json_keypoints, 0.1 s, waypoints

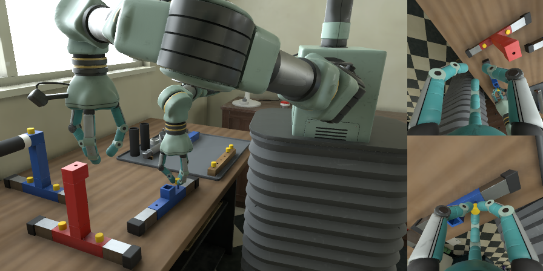R 418 86 864, -2 0 -100, -95 -31 2, 10, tips 0 -12 145, 12 6 145, -12 7 145. L 467 392 1061, 0 0 -100, 99 -14 0, 30, tips 0 23 146, 21 -12 146, -19 -11 146. Base. Camera 132 866 1280, 24 -92 -32, -96 -26 2
{"right": {"points": [420.9, 86.0, 983.7, 432.5, 90.5, 863.4, 403.8, 81.1, 864.0], "thumb": [0.0, -12.1, 144.8], "index": [11.6, 6.3, 144.7], "middle": [-12.1, 7.1, 144.7]}, "left": {"points": [467.7, 391.9, 1181.0, 492.3, 388.2, 1060.9, 442.6, 395.4, 1061.0], "thumb": [0.0, 22.9, 146.3], "index": [20.9, -11.9, 146.2], "middle": [-19.3, -11.3, 146.4]}, "base": [0.0, 0.0, 0.000]}

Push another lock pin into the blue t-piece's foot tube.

{"right": {"points": [418.8, 85.4, 972.8, 441.5, 93.1, 852.7, 395.0, 78.1, 852.9], "thumb": [0.0, 15.3, 125.7], "index": [-22.7, -13.2, 114.2], "middle": [22.3, -12.9, 114.1]}, "left": {"points": [467.9, 392.5, 1180.6, 490.3, 389.1, 1060.6, 445.2, 395.6, 1060.6], "thumb": [0.0, 20.2, 146.3], "index": [18.4, -10.8, 146.2], "middle": [-16.6, -9.9, 146.3]}, "base": [-0.1, -0.1, 0.000]}
